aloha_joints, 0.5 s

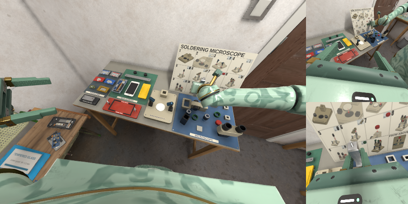R joints 90 43 -110 116 39 -92 -46, 575 -210 916, 83 -15 -54, -18 -98 0, 22. L joints -27 39 68 141 -89 92 -68, 301 330 1097, 60 -70 -38, -78 -62 -10, 110. Torso joints 305. Base. Camera 150 8 1329, 56 6 -82, 11 -99 0
[-0.468, 0.679, 1.184, 2.462, -1.549, 1.597, -1.180, 1.00, 1.564, 0.744, -1.923, 2.018, 0.689, -1.613, -0.806, 0.20, 0.305, 0.000, 0.000, 0.000]

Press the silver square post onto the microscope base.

[-0.468, 0.678, 1.183, 2.461, -1.549, 1.597, -1.182, 1.00, 1.516, 0.380, -1.826, 1.818, 0.872, -1.830, -0.711, 0.00, 0.305, 0.000, 0.000, 0.000]
